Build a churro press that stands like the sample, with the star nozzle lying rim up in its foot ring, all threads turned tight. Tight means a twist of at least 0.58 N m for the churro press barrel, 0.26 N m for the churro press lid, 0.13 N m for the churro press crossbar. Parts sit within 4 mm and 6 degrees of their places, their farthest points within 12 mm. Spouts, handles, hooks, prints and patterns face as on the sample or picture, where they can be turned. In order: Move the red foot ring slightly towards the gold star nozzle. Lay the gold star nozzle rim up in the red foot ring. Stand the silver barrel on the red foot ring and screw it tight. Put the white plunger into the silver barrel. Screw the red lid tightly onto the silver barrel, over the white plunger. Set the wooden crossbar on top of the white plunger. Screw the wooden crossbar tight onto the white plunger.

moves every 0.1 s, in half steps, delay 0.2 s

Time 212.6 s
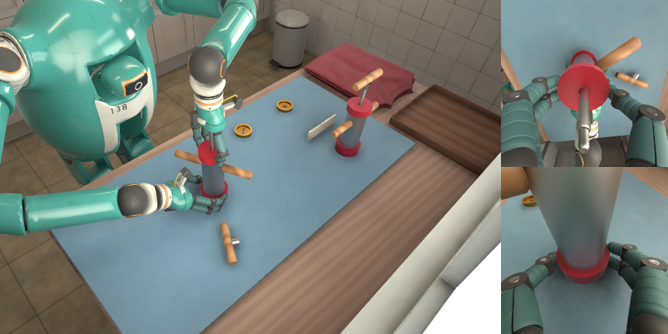C547 R483695411571547553560500420066t500456645i512540646m488538646e374648357 L482662413500600500552500414059t500537645i512460646m488463646e498605486

Rt500510499i500492499m500493499 L498496499499502497500
Rt500499500i500501500m500501500 L498496499
Rt500498500i500502501m500502501
Rt500498500i500503501m500503501
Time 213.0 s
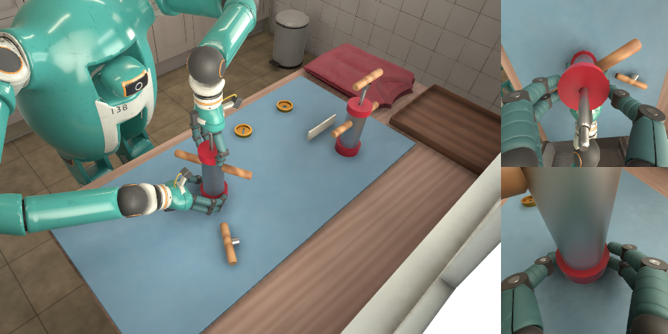C547 R482695411570547553560500420069t500454645i512540646m488539645e373647357 L482662413500600501554500416059t500538645i512461647m488463646e497604486

R499500504t500496500i500504500m500504500
R494498498t500490500i500512500m500515500
R487492490t500493500i500513499m500516500
R472484478i500508500m500510500
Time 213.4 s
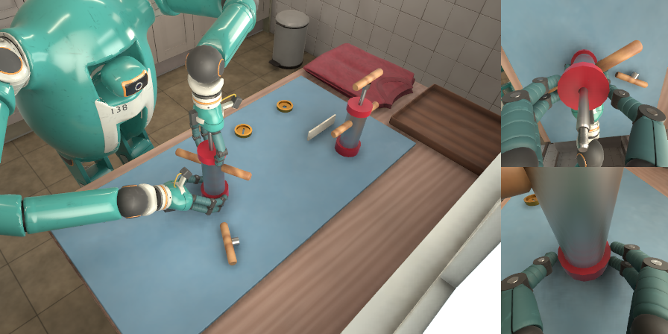C547 R482694411569547555562500422080t500449646i512547647m488545646e373648357 L482661413501600500551500414059t500538645i512461647m488462646e497604486

R459476469i500502500m500502500 L500498500500494500500
R454472465 L500498500499466502500
R458474466m500498500 L499498502499438502500
R469480475 L501498503500424500500
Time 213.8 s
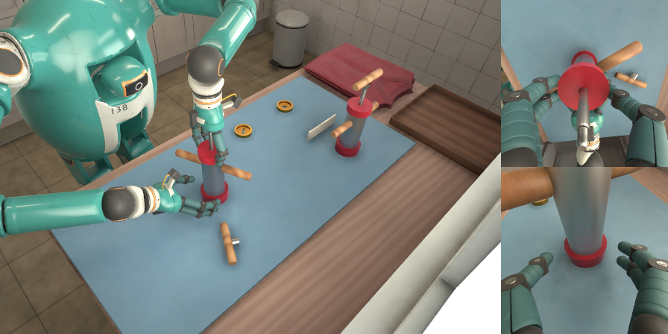C547 R474689405569547555562500422092t500445646i512554647m488555646e363645356 L482661413500600500560500420059t500538645i512461647m488462646e498604487

R480488486 L499498502500422500500
R490496492 L500498500499422502500
L500498500499422502500
L499498502500422500500
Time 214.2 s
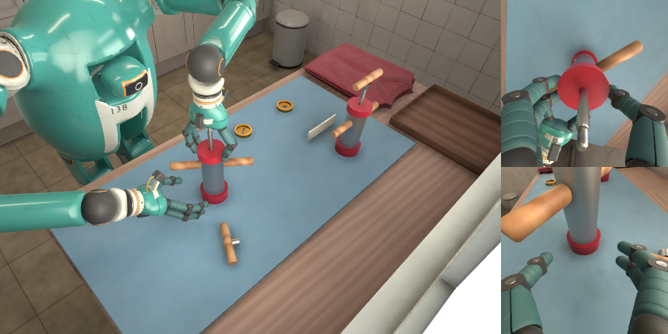C547 R469686401569547555563500422092t500445646i512554647m488554646e357643356 L482661413500600500594500466059t500538645i512461647m488462646e497602487

L497498501500428500500
L497498501500456500500
L500498500e496490500
hold
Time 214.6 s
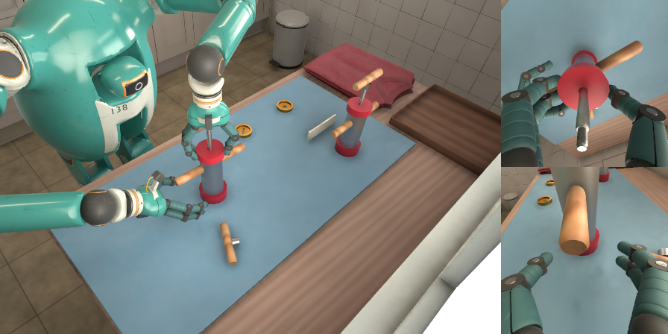C547 R469686401569547555563500422092t500445646i512554647m488554646e357643356 L481662413501600500599499514059t500538645i512461647m488462646e497601487

hold
R499502502
hold
Lt500481497i500516498m500515498
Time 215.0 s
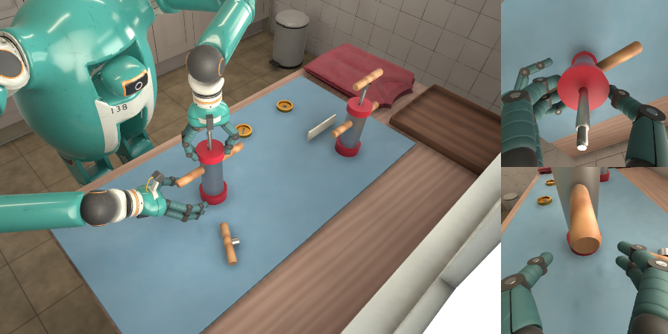C547 R469686401569547555563500422092t500445646i512554647m488554646e357643356 L482661413501600500599499515060t500538645i512461647m488462647e496600487

Lt500499500i500501500m500501500
Lt500501500i500499500m500499500
Lt500502500i500497500m500497500
Lt500503500i500496500m500496500
Lt500508500i500492500m500492500
R500498496497500501500 L499494502t500512500i500492500m500490500
R500496489493498502500 L499486502m500493500
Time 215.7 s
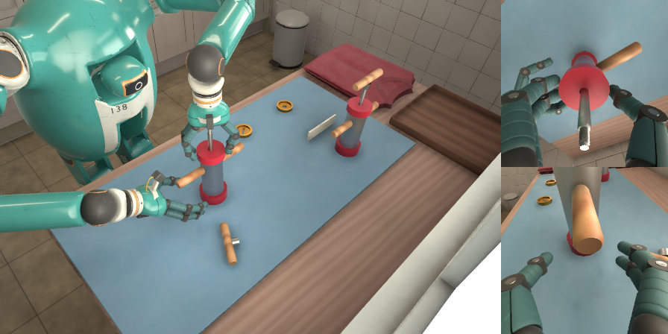C547 R469686401569547555563500422092t500445646i512554647m488554646e357643356 L482661413501600500599499515070t500544645i512456647m488457647e496600487

R501490477484492502500 L500470500500502500500t500504500
R504486458470486505500 L500450500499504502500
R504482441456478508500e530446490 L500430500500506500500t500499500
R505480429445470513500 L500418500500508500500
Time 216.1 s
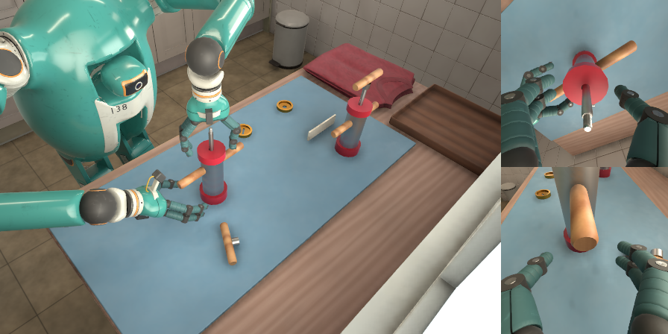C547 R469684395565556552567491426092t500445646i512554647m488554646e359638355 L481655413500600500599500513085t500552645i512450647m488451647e496597488

R513480430442466516500 L499416502499512502500
R527482444443462518500 L500420504497518501500
R543482468447458520500 L504430510491532501500
R563478488450456523500 L508444518482550502500
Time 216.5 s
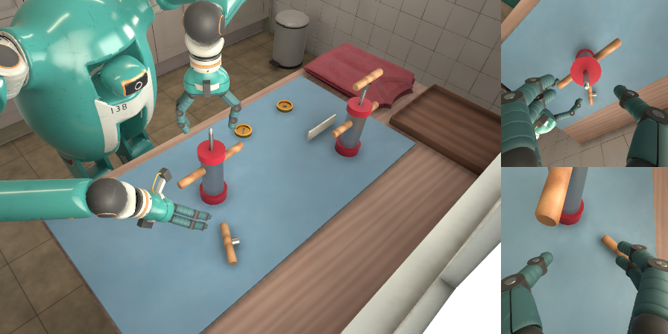C547 R472681381546580538584473453092t500445646i512554647m488554646e371628354 L481637414500600499600500504084t500551645i512450647m488451647e492589488

R574482503453454527500 L511462528473568502500
R577488513457452528500 L513476533466582499500
R565496515461454528500 L511490532462588493500
R547506512467458528500 L509504527458590486500
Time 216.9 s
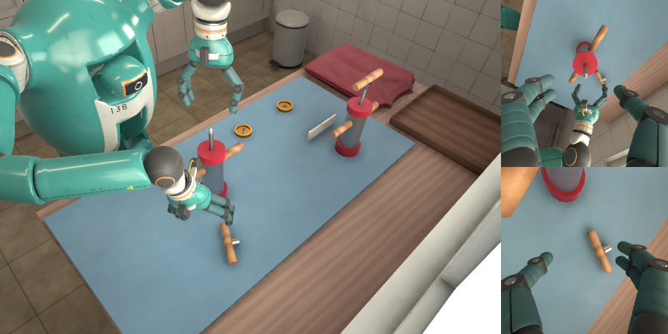C547 R486678380520596518598481495092t500445646i512554647m488554646e401623362 L483627419494598481590497456084t500551645i512450647m488451647e500589501

R528512507476468523500 L506518522456588480500
R514514503486480514500 L506530517456586476500
R504510501493488508500 L506538513452584470500
L504542512449580465500
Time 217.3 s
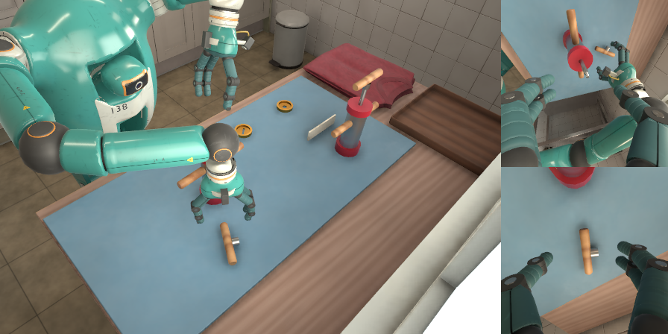C547 R493680382501600502598498522092t500445646i512554647m488554646e418621373 L485630423486589457542466416084t500551645i512450647m488451647e510601518

L504542512450576459500
L504542512447572453500
L504542512445570448500
L506542513444564446500
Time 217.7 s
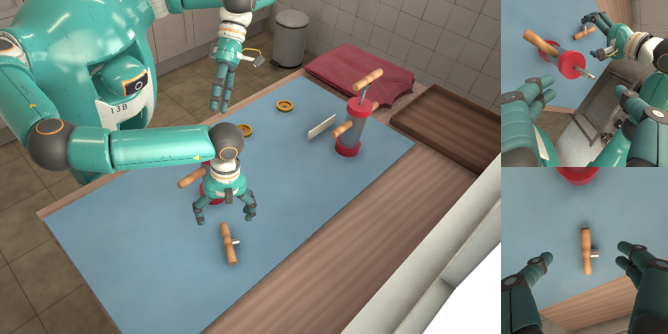C547 R493681382500600500597500524092t500445646i512554647m488554646e419621374 L485639425478573435478431431084t500551645i512450647m488451647e514617534

L506544513443558443500
L504542512444550441500
L503538510446544440500
L503538510449538439500e480564544
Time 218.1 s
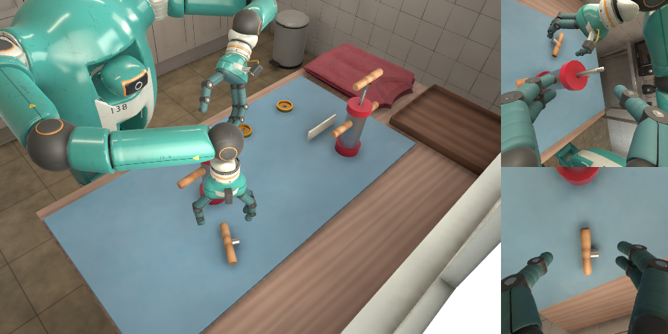C547 R493681382500600501597500524092t500445646i512554647m488554646e419621374 L486647428472551419428433483084t500551645i512450647m488451647e512634548

L503538508448532441500e475576537
L503536508450528442500e469588531
L502534507453522445500e460594521
L502526505463514457500e463578513
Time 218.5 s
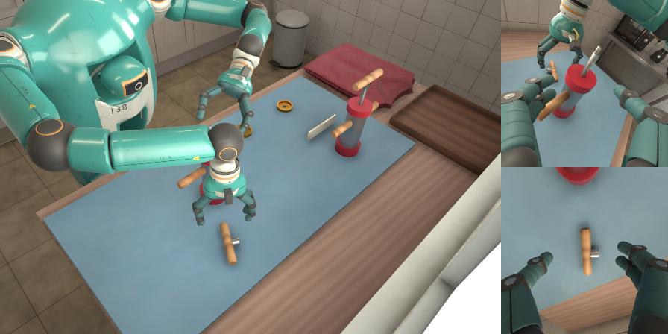C547 R493681382500600501597500524092t500445646i512554647m488554646e419621374 L487655429469530410406473523084t500551645i512450647m488451647e506651556

L500516504476508473500e474552507
Re502494501 L499508502488504487500
hold
hold
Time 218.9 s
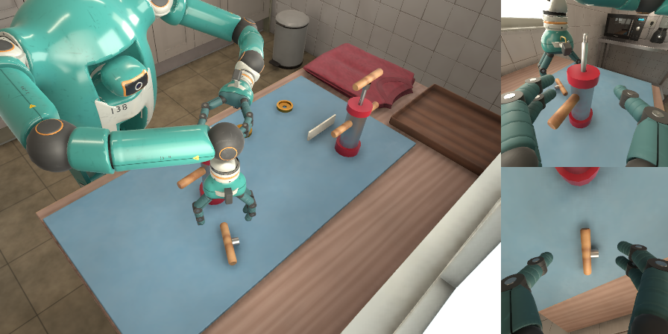C547 R493681382500600501597500524092t500445646i512554647m488554646e419621374 L487658430468519407405500532084t500551645i512450647m488451647e500663558

hold
L500502500
hold
R500502500t500507500i500493500m500492500
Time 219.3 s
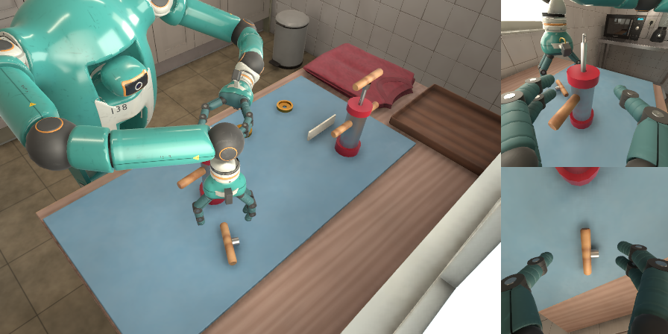C547 R493681382500600501597500524092t500445646i512554647m488554646e419620374 L487658430468519407405500532084t500551645i512450647m488451647e500663558

R502508501t500511500i500489500m500487500
R501518503498500499500t500510500i500489500m500488500
R503528503t500507500i500488500m500488500
R503536503t500505500i500488500m500488500
R501544503t500505500i500489500m500495500
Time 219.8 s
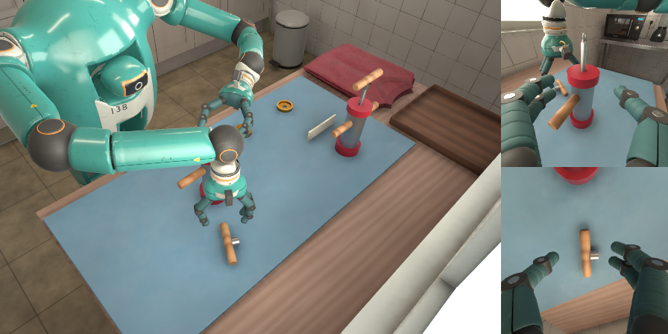C547 R493684382500600500597500524068t500456646i512542647m488540646e420622374 L487658430468519407405500532084t500551645i512450647m488451647e500663558

R501546503t500507500i500495500m500495500
R501544503t500502500m500498500
R500536500t500512498i500490498m500489498
R498522499t500505500i500498500m500498500
